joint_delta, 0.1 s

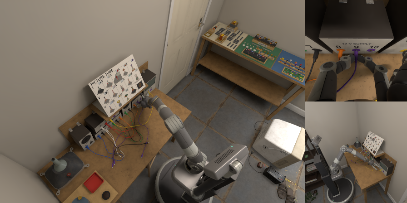R joints -13 36 -39 100 73 32 4, 774 -167 49, 67 -3 -75, -5 -100 0, 4, tips 0 -15 174, 30 126 155, 0 13 177, -30 126 156. Torso joints 531. Camera 117 593 1460, 33 -49 -81, -77 -63 7

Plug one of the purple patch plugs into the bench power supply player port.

R499504499493495502507496t500533480i500500501m500450464r500500500
